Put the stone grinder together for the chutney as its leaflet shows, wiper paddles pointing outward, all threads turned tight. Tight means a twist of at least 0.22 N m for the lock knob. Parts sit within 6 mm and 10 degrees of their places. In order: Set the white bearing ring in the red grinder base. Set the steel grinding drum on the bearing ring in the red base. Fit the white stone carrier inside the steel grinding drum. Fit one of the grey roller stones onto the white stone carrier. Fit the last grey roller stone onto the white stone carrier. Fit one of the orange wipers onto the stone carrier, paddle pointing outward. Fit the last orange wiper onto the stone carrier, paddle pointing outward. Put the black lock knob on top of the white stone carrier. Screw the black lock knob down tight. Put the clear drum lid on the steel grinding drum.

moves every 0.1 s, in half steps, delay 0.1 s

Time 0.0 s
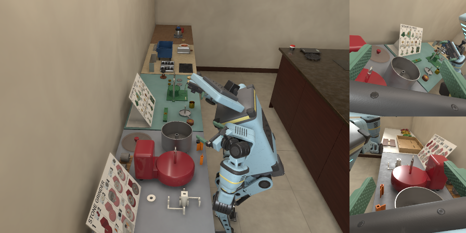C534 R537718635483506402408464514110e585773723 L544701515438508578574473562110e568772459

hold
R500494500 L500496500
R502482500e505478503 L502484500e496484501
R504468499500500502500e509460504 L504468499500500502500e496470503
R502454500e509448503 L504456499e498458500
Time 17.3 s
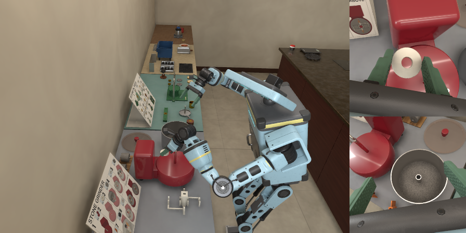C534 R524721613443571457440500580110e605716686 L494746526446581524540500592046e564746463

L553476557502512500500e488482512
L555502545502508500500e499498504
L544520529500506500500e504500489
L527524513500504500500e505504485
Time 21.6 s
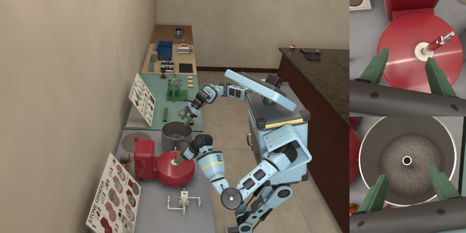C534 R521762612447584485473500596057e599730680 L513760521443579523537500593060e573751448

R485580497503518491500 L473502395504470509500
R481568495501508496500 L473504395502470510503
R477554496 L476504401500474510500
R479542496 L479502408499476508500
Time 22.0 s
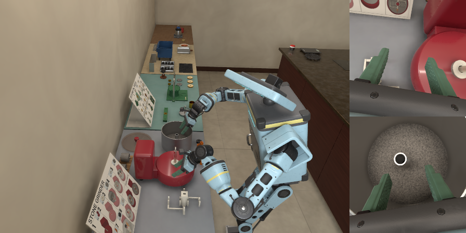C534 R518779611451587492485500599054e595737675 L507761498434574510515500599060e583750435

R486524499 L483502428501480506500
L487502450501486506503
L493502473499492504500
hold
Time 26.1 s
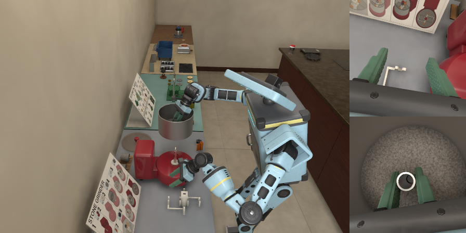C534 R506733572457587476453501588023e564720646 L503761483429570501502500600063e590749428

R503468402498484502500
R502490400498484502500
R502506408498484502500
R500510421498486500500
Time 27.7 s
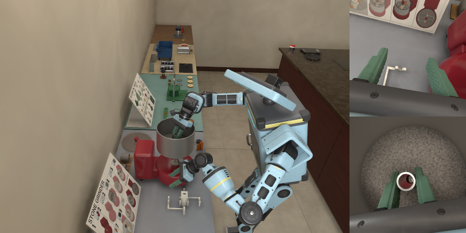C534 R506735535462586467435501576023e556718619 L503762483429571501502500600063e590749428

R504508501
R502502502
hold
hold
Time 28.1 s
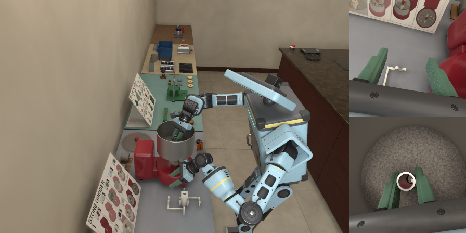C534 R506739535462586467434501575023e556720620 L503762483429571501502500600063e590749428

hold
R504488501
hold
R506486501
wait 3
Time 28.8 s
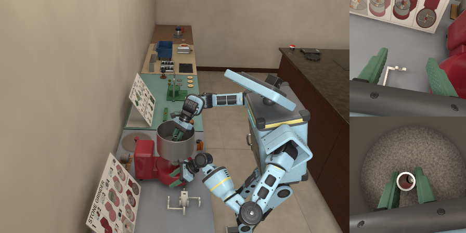C534 R507739535462586467434501576023e556720620 L503762483429570501502500600063e590749428

R505490505
R507492507
R505500505
R505506503
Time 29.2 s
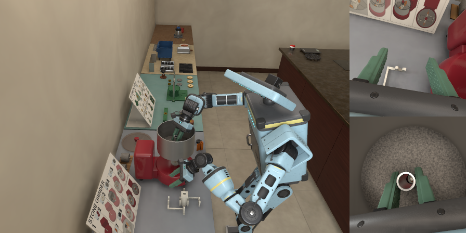C534 R507739536462586467434501576023e557721621 L503762483429570501502500600063e590749428

R504516501
R504526499
R502534500
R504544501
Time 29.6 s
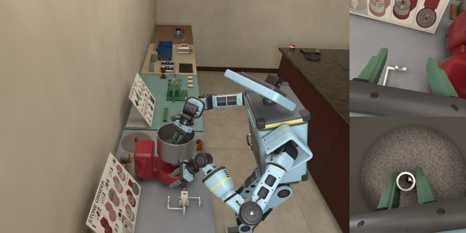C534 R507746536462586467435500576023e557724622 L503762483429571501502500600063e590749428

R504552501
R504550501
R504542501
R504528501
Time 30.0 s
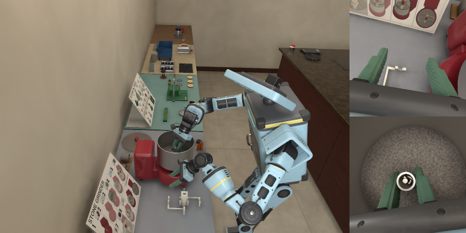C534 R507760536462586466434501575023e559731623 L503762483429571501502500600063e590749428

R504520501
R504518501
R504506501
R504500501
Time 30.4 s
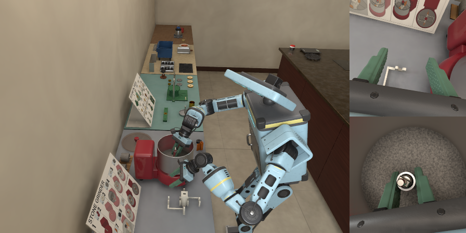C534 R507766536461586467434500576023e561735623 L503761483429570501502500600063e590749428

hold
hold
R502490502500500500500
hold
hold
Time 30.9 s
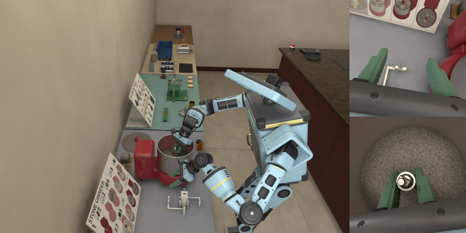C534 R507766536461586467434500575023e561735623 L503762483429571501502500600063e590749428

hold
R504490501
hold
hold
hold
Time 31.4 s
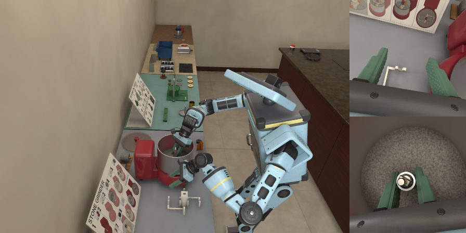C534 R507766536462586467434500575023e561735623 L503762483429570501502500600063e590749428

R502490502500500500522
R502498500
hold
R502510502
hold
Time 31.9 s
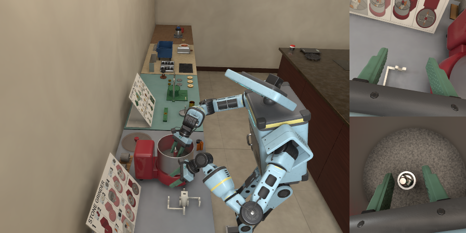C534 R507765536461586467434500575045e561734623 L503761483429570501502500600063e590749428

R505492505 L512504500501500496500
R515474514500500498500 L534514498500500488500
R524454520 L556524496500500480500
R529438525 L575534497499498472500
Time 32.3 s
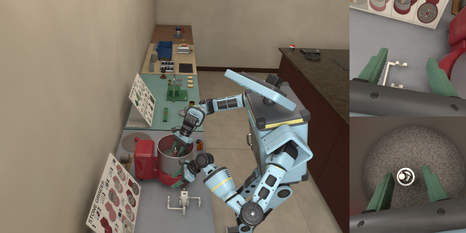C534 R509763537462586467434500575045e560734625 L507763483432574501502500600063e591749427

R532428529 L582542495498500468500
R532426531 L580546496500500465500
R533434537495490505500 L556548496499500474500
R533448549488476512516 L520554498500500488500
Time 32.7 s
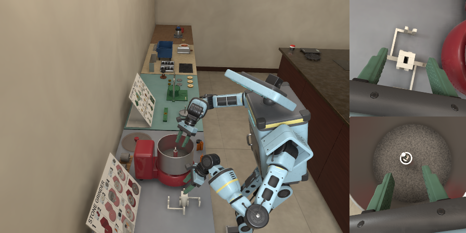C534 R516748543462586467434500575045e560728631 L524772482451587501501500600063e596749424

R531462559483466517500 L496550501
R529470560479462518523 L486538501500500498500
R523476551481466516500 L488524500
R517482536486474511500
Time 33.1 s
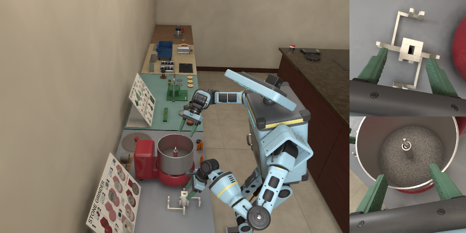C534 R523739555463577448419500558072e568730650 L525782482456590501501500600063e598752424

R512490520493484505500
R505496507496492503500
hold
hold
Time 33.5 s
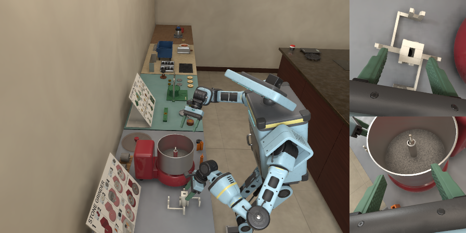C534 R525736560467570437412500547072e574732658 L525784482456590501501500600063e598752425

hold
L500500500
R498502500
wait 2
L498502500
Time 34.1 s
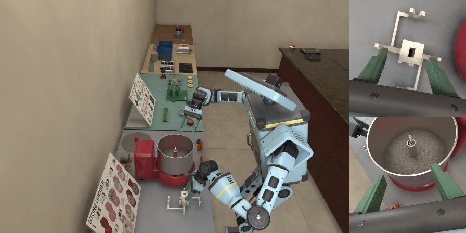C534 R525737561467570437411500547072e574732658 L525784482456590501501500600063e598752425

R500500500 L491514504
L481528508500502500500
L479532506
L482528503
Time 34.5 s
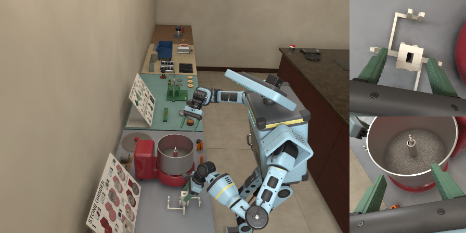C534 R525737561467570437412500547072e574732658 L522788483456590501502500600063e597753426

L492518501
hold
hold
L500498500500500500460
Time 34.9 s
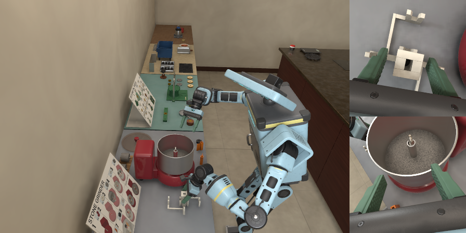C534 R525737560467570437412500547072e574732658 L520791483456590501502500600063e597755427

L500500500500500500460
L500500500500500500464
hold
hold
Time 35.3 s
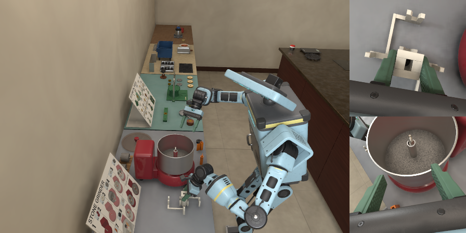C534 R525737560467570437411500547072e574732658 L520791483456590501502500600036e597755427

hold
L500476500
L500450500500502500500
R500500500 L500430500500508500500
L502420502500518500500
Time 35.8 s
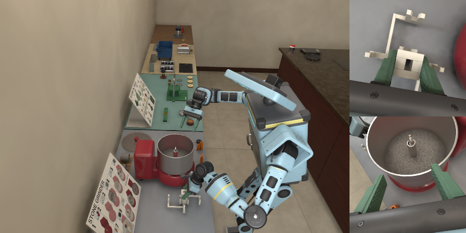C534 R525737560467570437412500547072e574732658 L520786483456590501503500600035e596753427

L501404504500530500500
L501396506500538500500
L501392506500542500500
L503390506500544500500
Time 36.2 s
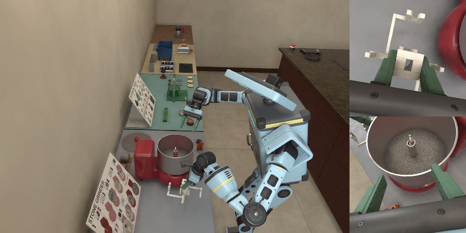C534 R525737560467570437411500547072e574732658 L520765484457590510524500597035e591745424

L502390510500546500500
L499394518500550500500
L496402535500552500500e452440517
L491412552500554500500e447430522
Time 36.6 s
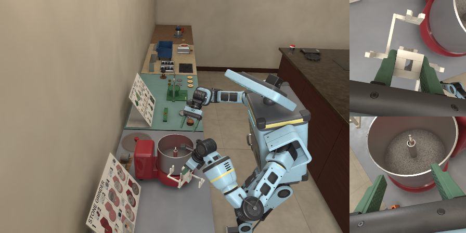C534 R525737560467570437412500547072e574732658 L520741486464590525557500582035e584734424

L485430574500554500500e440442539
L480454593500552500500e439454556
L478476602500548500500e442462563
L476492604500546500500e446478573
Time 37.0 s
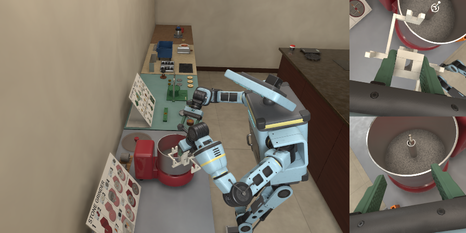C534 R525737560467570437412500547072e574732658 L517726502477590537585500552035e571721433

L477504606500544500500
L476506604502544502500
L479516597502538502500
L481524585500532502500
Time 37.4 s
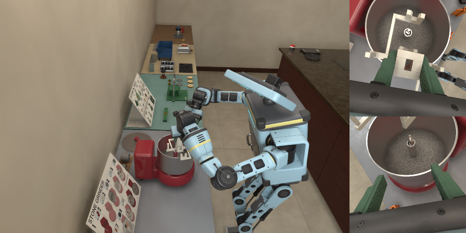C534 R525737560467570437412500547072e574732658 L512726525492590543598499519035e559717451

L485522564500524502500
L489518543500516500500
L495510519500508500500
L499502506
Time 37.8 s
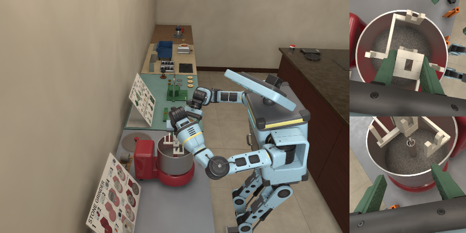C534 R525737561467570437412500547072e574732658 L509731540501590544600499500035e554717464

hold
L500500498500500500500
hold
R500500500 L500502498
L500516498
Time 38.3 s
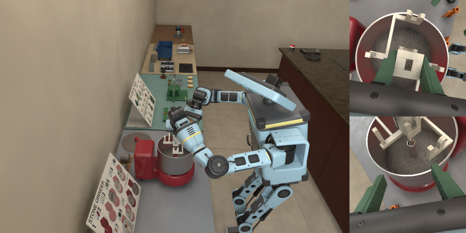C534 R525737560467570437412500547072e574732658 L509731541501590544600500499035e554717465

L502530498502500502500
L502542498
L500546498
L500540500
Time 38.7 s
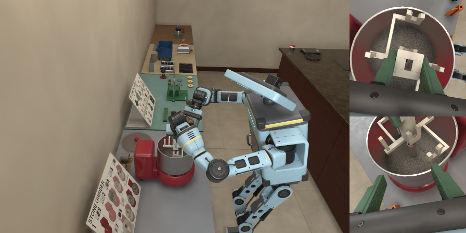C534 R525737560467570437412500547072e574732658 L509739540500589545600500499035e555721463

L500528500
L500522500
L500520498
L500512500
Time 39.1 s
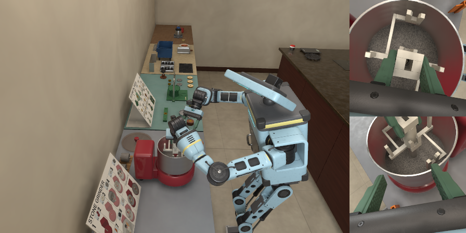C534 R525737560467570437412500547072e574732658 L509745540500589545600500498035e556725462

hold
L500500500
hold
L500502500
L500516500
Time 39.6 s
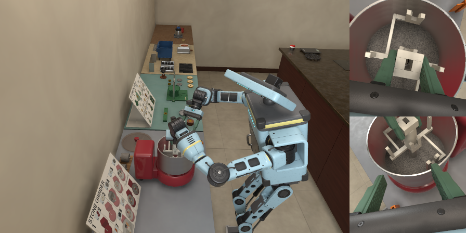C534 R525737560467570437412500547072e574732658 L509746540500589545600500499035e557726462

L498530500500500498500
L500534500
L500528500
L500522498
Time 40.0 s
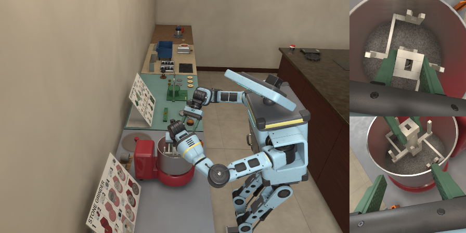C534 R525737560467570437412500547072e574732658 L509752540501589545600499498035e557728462

L500518500
L500512500
hold
hold
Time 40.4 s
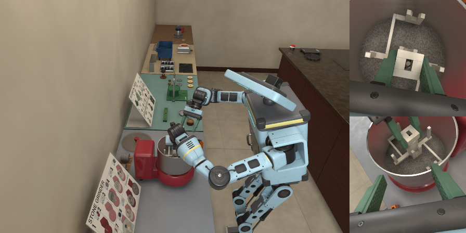C534 R525737560467570437412500547072e574732658 L509756540501589545600499499035e558730461

L500504500
L500510500500500502500
L500516500
L500520500
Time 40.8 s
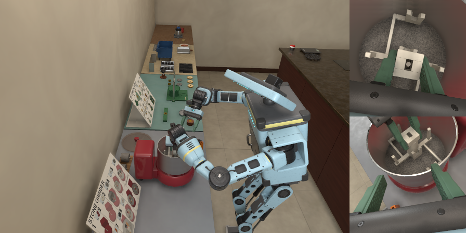C534 R525737560467570437412500547072e574732658 L509757540501589545600500498035e558731461

L500522500
L500520500
L500512500
hold
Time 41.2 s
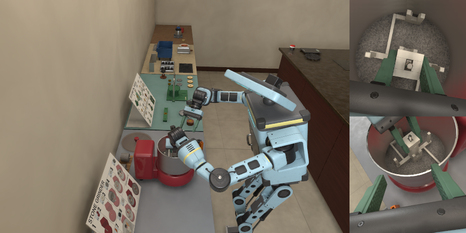C534 R525737560467570437412500547072e574732658 L509761540500589545600500498035e559733461

hold
hold
L500500500
hold
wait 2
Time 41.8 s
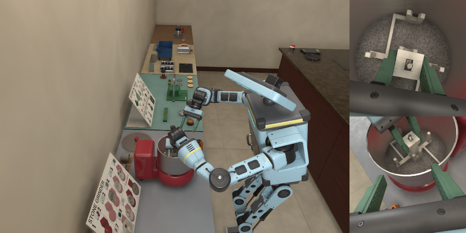C534 R525737560467570437412500547072e574732658 L509761540501589545600500498035e559733461

L500500500500500500519
hold
hold
hold
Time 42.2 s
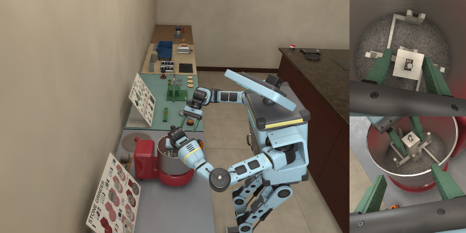C534 R525737560467570437412500547072e574732658 L509761540501589545600500498054e559733461

hold
L499486492
L499468482
L501448471
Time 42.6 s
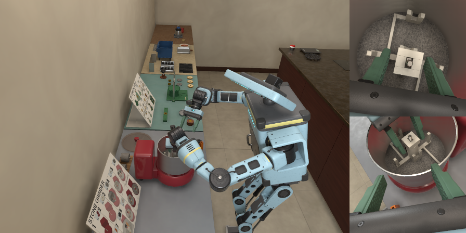C534 R525737560467570437412500547072e574732658 L509759539500589545600500498054e559733460

L502434465
L500432465502494500500
L500442467504486499500
L497458474507472503500
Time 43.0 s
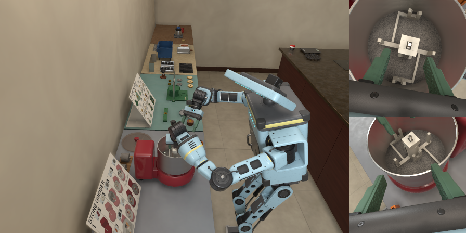C534 R525737560467570437411500547072e574732658 L509745532499589546600500502054e559726456

L492476481511458504500
L493488485515450503500
L494490487517446503500
L491490485515446505500
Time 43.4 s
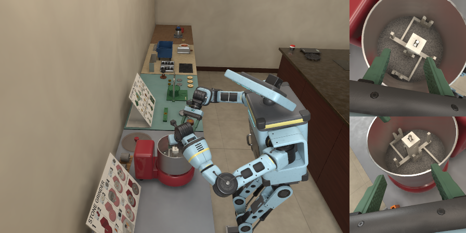C534 R525737560467570437411500547072e574732658 L508740528480584550594501535054e562727448

L491492483514448508500
L493492483512448510500
L493490483510446510500
L493492483510448510500
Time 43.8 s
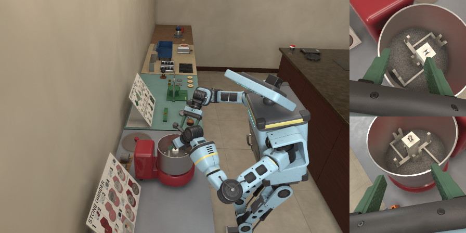C534 R525737560467570437411500547072e574732658 L506738524455577545572502569054e567730441

L493494483510454510500
L495494485507462507500
L496494489505472505500
L497498494503486504500
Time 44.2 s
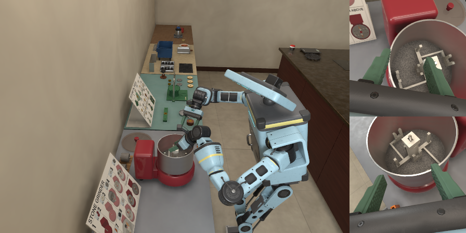C534 R525737560467570437412500547072e574732658 L505736521438571532546500589054e568732440

L500500498
hold
L500500500500500500500
hold
B502499505
B505496516
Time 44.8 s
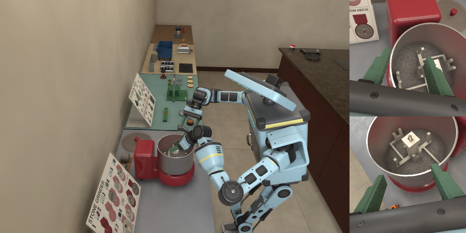C534 R525737560467570437412500547072e574732658 L504736520436571530542500591054e568732441

B509493529
B514491541
B518489551
B521487560
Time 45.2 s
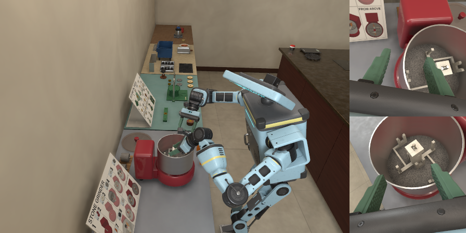C534 R521736553472570435408500539072e561732654 L504736511433570524535500594054e573732438

B523485567
B524485572
B525485574
B525485573
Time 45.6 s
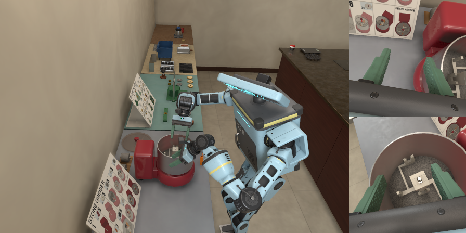C534 R512737534486570430402500520072e532732641 L503736490430570510515500599054e587732432

B524485570
B523486566
B520487559
B516489550
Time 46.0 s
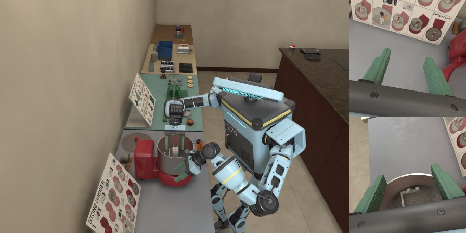C534 R507737512501570429400500498072e503732621 L508736467429571495493500600054e603732428

B513491539
B509494527
B505497514
hold
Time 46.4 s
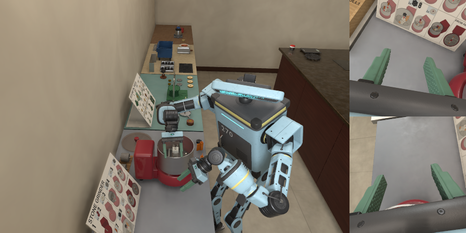C534 R506737499510570430401500485072e489732607 L513736454431571486481500598054e612732428

hold
hold
hold
hold
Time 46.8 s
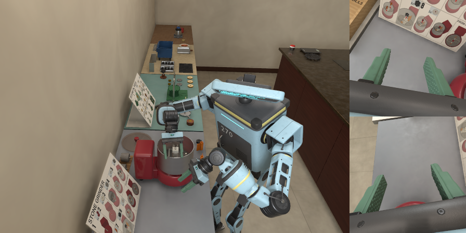C534 R506736498511570430401500485072e488732606 L514736454431571486480500598054e612732428

R485498517503494504500
R468494536507486507500
R449492554510480510500
R437492566512474512500
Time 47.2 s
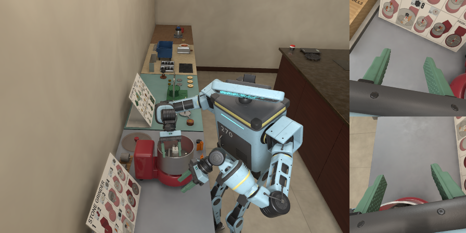C534 R503736502512572432402498480072e487730609 L514736453431571486480500598054e612732428

R430492574515472514500
R427496578515470516500
R427504580513470516500
R429512580513472516500
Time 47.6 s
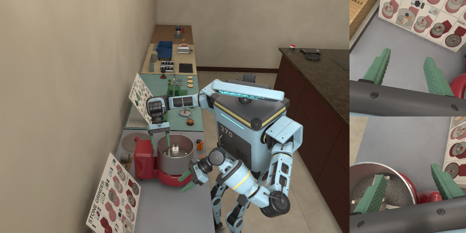C534 R488735518518580443409491459072e487725618 L514736454431571486480500598054e612732428

R429518580511470518500
R429522580508468523500
R431530580508468523500
R431534580508468523500
